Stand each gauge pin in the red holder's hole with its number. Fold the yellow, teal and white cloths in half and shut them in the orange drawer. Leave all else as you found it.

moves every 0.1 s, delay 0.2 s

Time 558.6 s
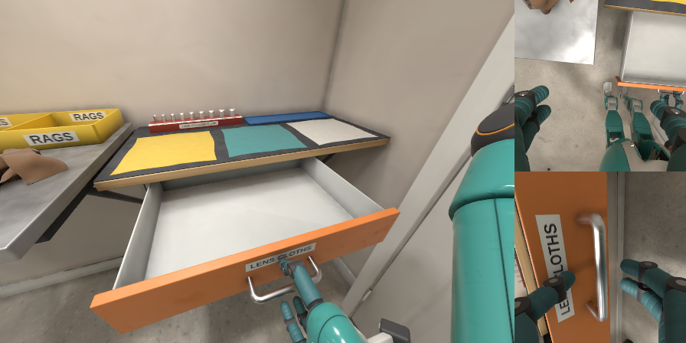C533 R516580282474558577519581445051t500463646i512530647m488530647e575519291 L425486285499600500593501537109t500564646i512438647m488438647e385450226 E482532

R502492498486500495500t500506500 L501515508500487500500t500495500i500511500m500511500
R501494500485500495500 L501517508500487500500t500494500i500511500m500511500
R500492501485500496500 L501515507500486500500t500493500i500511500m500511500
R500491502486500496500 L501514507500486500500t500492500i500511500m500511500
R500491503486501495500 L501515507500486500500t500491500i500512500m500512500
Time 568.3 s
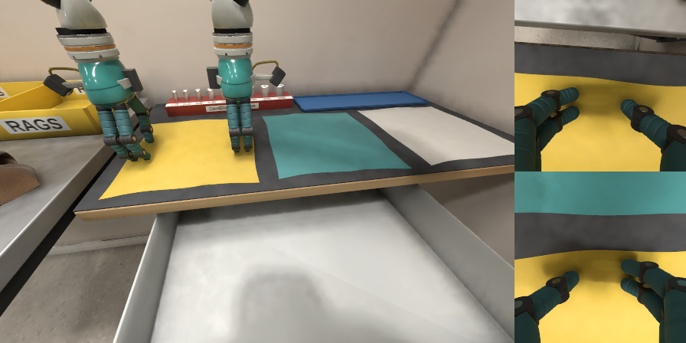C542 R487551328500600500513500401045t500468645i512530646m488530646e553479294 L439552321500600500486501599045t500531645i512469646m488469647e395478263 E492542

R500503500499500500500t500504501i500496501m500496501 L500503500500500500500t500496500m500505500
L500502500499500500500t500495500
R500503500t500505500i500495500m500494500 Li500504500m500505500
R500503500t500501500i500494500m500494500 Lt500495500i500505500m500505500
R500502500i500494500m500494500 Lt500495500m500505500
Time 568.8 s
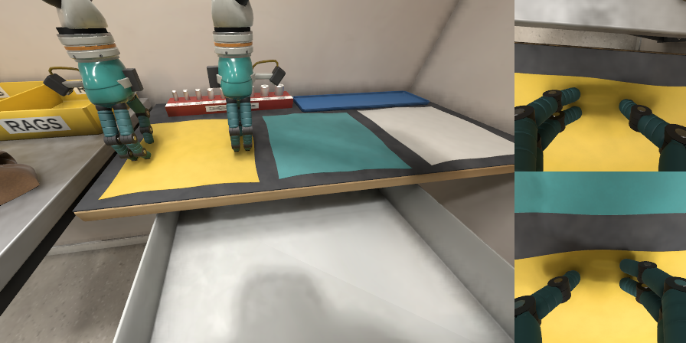C542 R487551328500600499513499401043t500469646i512529647m488529647e553479294 L439552321500600499486501599040t500529645i512471646m488473647e395478263 E492542

Ri500494500m500493500 Li500505500m500505500
Ri500494499m500493499 L500503499t500494500i500505500m500505500
Ri500494499m500497499 Li500505500m500505500
Ri500494500 Lt500494500i500505500m500505500
Ri500495500 Lt500494499i500505500m500505500
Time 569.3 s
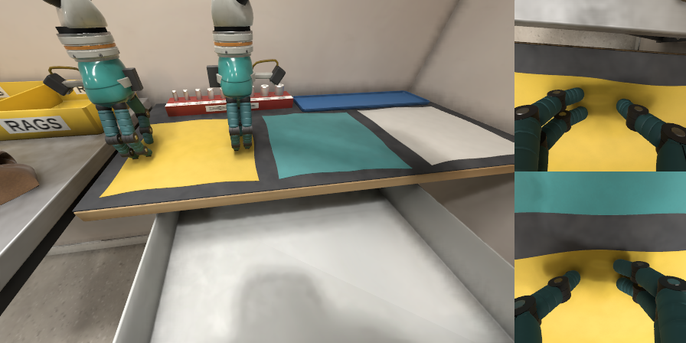C542 R487551328500600499513499401037t500469646i512521647m488524647e553479294 L439552321500600499486501599032t500526646i512475647m488479647e395478263 E492542

R500503499i500495500 Lt500493499i500505500m500505500
Ri500495500 Lt500493499i500505500m500505500
Ri500495500 Lt500494500i500505500m500505500
Ri500495500 Lt500495500i500505500m500505500
Ri500494500 L500504501t500495500i500506500m500506500
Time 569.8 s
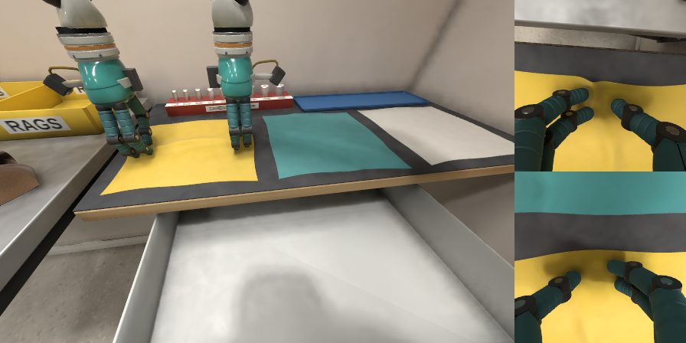C542 R487551328500600499513499401032t500470646i512515647m488523647e553479294 L439552321500600499486501599021t500521646i512480647m488486647e395478263 E492542

Ri500497500 Lt500493499m500506499
Rt500514496i500490496m500490497 L500504500i500506499m500507499
Rt500527490i500480490m500480493 Lt500495499i500506499m500502499
Rt500535484i500473486m500473489 Lt500498499i500506499
Rt500527487i500478489m500478491 L500503499i500505500m500498500
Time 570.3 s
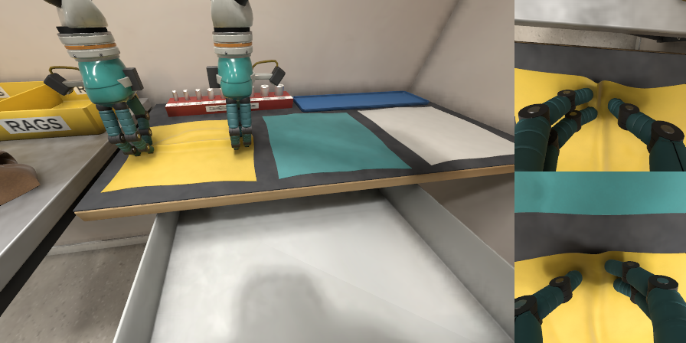C542 R487551328500600499513499401023t500475644i512510646m488519645e552479294 L439552321500600499486501599012t500517646i512485647m488491647e395478264 E492542

R500500500i500482492m500485494 Li500504500
Rt500518492 Li500504500
Rt500518491i500481490m500486494 Li500505500
R500502500t500519490i500480489m500485493
Rt500520490i500479489 Li500505500
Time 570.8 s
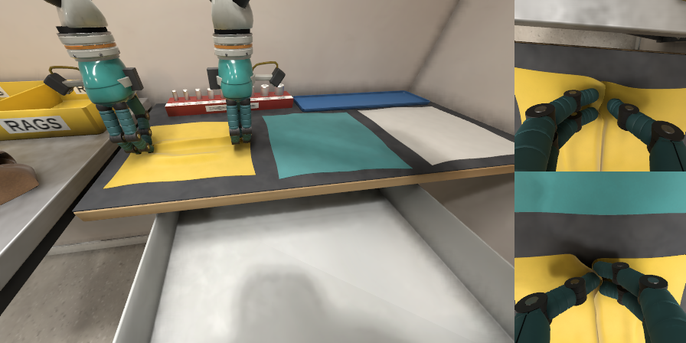C542 R487552328500600499513499401000t500491640i512501643m488505642e553479294 L439552321500600499486501599008t500516646i512490647m488491646e395478263 E492542

Rt500520489m500484492 L499503500t500493498i500505498m500505498
R501501501499500500500i500478488 Lt500481491i500514493m500515494
Rt500520488m500484492 Lt500471483i500523487m500523488
Rt500521488i500477487 Lt500472482i500524486m500523487
Lm500521488
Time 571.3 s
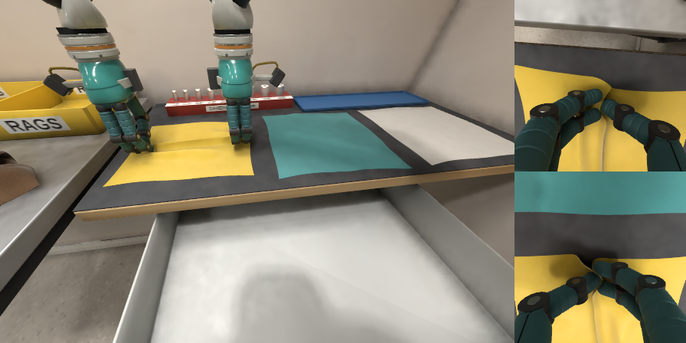C542 R487552328500600498513498401000t500492640i512501644m488504642e552479294 L439552321500600499486501599000t500510643i512494646m488495645e395478263 E492542

Rm500484492 Lt500476485
Lm500515491
hold
Ri500477486m500484491
Rt500522487
L499502500499500500500
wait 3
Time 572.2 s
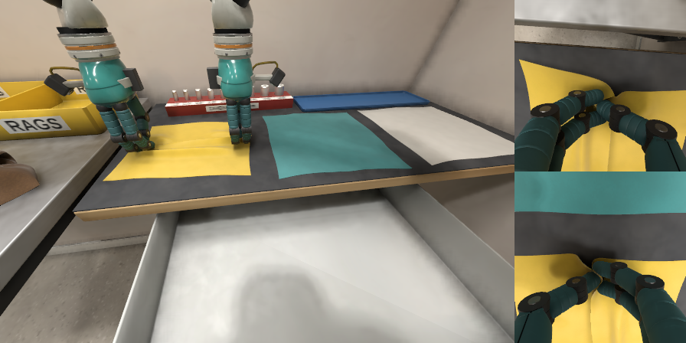C542 R487552327500600498513498401000t500491641i512500645m488503643e552479294 L439552321500600498486502599000t500505641i512496645m488502642e395478264 E492542

hold
R500501501 L499501500
R500499501501500500500 L499499500501500500500
R500497500 L500496500
R500494500501500500500 L500494500501500501500
R501492500 L499493500501500501500i500523487
R501492500 L499492500
R500492500 L500491500
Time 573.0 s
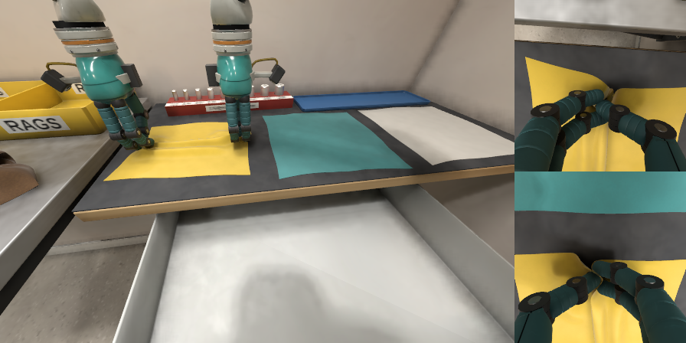C542 R487550327500600499513499401000t500492641i512500645m488503643e553478294 L440550321500600500486500599000t500504641i512496645m488503642e395477263 E492542

R500491500 L500492500
R500491500 L500492500
R500492500 L500492499
R500492500 L500492499
R500492500 L500492500
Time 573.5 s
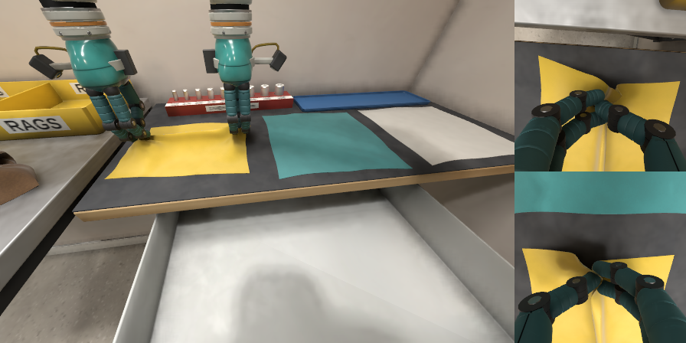C542 R487545327500600500513500401000t500492641i512500645m488503643e554476294 L440545321500600500486500599000t500503641i512496645m488503642e394475263 E492542

R500492500 L500491500
R500492500 L500492500
R500493500 L500493500
R500495500 L500495500
R500496500 L500496500
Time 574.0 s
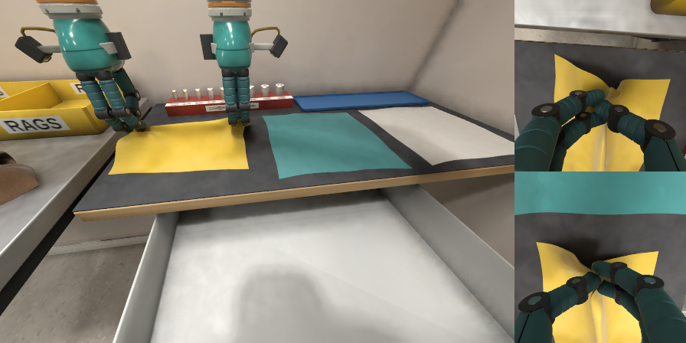C542 R487540327500600499513500401000t500492641i512500645m488503643e554473294 L440540321500600500486500599000t500503641i512496645m488503642e393472263 E492542

hold
R500499500 L500499500
hold
hold
hold
hold
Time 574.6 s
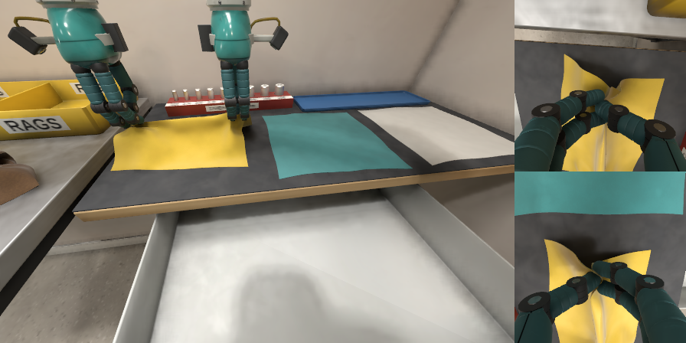C542 R487538327500600499513499401000t500492641i512500645m488503643e554472295 L440538321500600500486500599000t500503641i512496645m488503642e393471263 E492542

R500497500 L500497500
R500493500 L500492500
R500487499 L500487499
R500484499 L500484498
R500481499 L500481499
R500480499 L500480499
R501479498m500483491 L501480498
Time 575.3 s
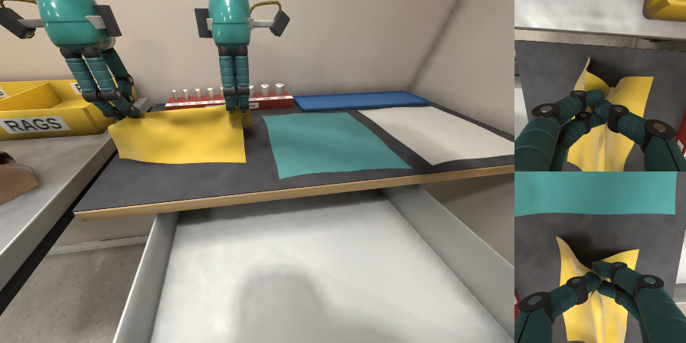C542 R487533327500600499513500401000t500492641i512500645m488503643e555470295 L440533320500600500486500599000t500503641i512496645m488503642e393469263 E492542

R501479496e503485500 L502479497
R503480494 L503479494
R505482491i500477486 L505482491
R507486487 L507486488
R509490485 L509489486
